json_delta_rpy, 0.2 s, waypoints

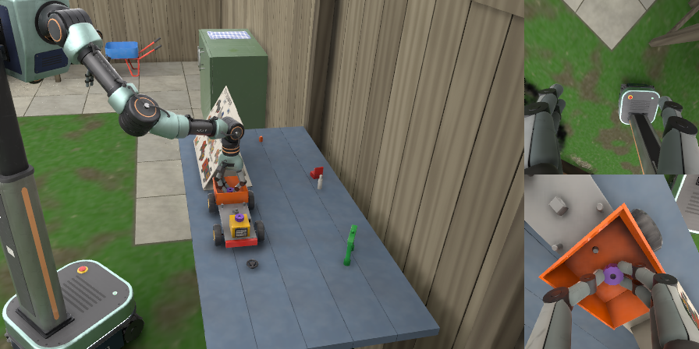R 373 -590 880, 0 0 -100, -24 97 0, 16, tips 0 -17 144, 12 16 146, -12 17 146. L 514 334 990, 0 0 -100, 0 -100 0, 126, tips 0 75 145, 12 -74 147, -12 -74 147. Base. Camera -704 -1509 1778, 70 51 -51, 61 -79 4

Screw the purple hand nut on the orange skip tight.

{"right": {"position": {"x": -2.1, "y": 0.0, "z": -0.4}, "rotation": {"roll": 0.4, "pitch": 0.1, "yaw": -54.4}, "grip": 0.01, "thumb": {"thumb_x": 0.0, "thumb_y": 17.8, "thumb_z": -7.8}, "index": {"index_x": 0.0, "index_y": -14.3, "index_z": -5.1}, "middle": {"middle_x": 0.0, "middle_y": -14.6, "middle_z": -5.1}}, "left": {"position": {"x": 0.6, "y": -0.4, "z": -0.2}}, "base": {"forward": -0.3, "left": -0.3, "turn_left": 0.0}}
